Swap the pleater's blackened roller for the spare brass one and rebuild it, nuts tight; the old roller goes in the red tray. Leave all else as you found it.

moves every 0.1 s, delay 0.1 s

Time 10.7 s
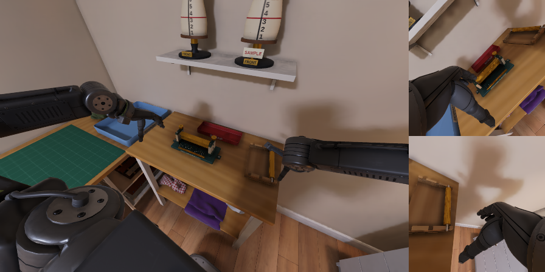C542 R580607314500600500584500553081t513490603i518589604m503590605r489590602l476588586e602527250 L455585344505600497439501421081t513510603i518411604m503411605r489410602l476412586e389533270 E533542

L558529515496524490500e514544561
L571530512497528491500e525542569
L582529508498532492500
L590527503500535494500
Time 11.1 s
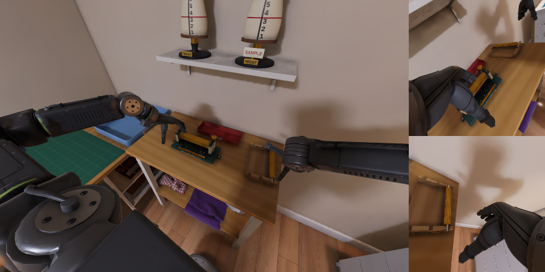C542 R580606314500600500584500553081t513490603i518589604m503590605r489590602l476588586e602527249 L476595349515598488419505442081t513510603i518411604m503411605r489410602l476412586e393547289 E533542

Re499500501 L593523497503536497500e559523571
L593519491505537499500e566513565
L588513487508536501500e571500557
L579510484510534503500e572493547
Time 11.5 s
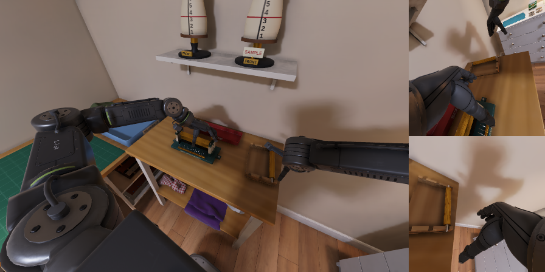C543 R579606314500600500585500553081t513490603i518589604m503590605r489590602l476588586e602527249 L507603348512598484402509482081t513510603i518411604m503411605r489410602l476412586e411556314 E533542

L569507484511530504500e568487537
Re500502501 L557505485511526504500e562484527
L545503487510521503500e552484518
L532501490508516503500e539486511
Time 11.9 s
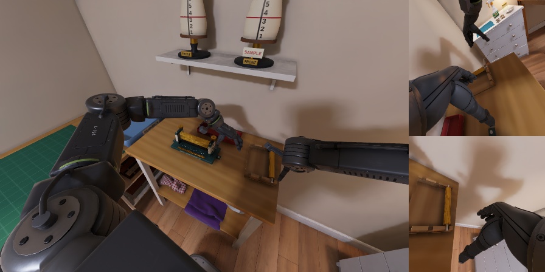C543 R579607314500600500585500553081t513490603i518589604m503590605r489590602l476588586e601527249 L530607343503600493402504519081t513510603i518411604m503411605r489410602l476412586e435553328 E533542

L520500493506510502500
hold
L503499498502502500500
hold
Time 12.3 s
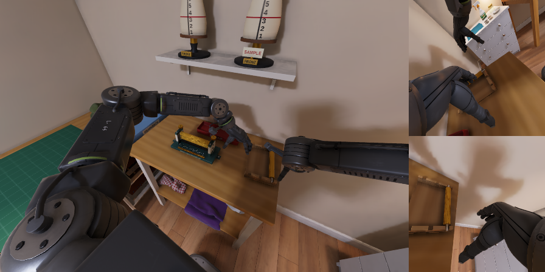C543 R579607314500600500585500553081t513490603i518589604m503590605r489590602l476588586e601527249 L536607342500600499405500530081t513510603i518411604m503411605r489410602l476412586e445549331 E533542

hold
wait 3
L500499497
hold
hold
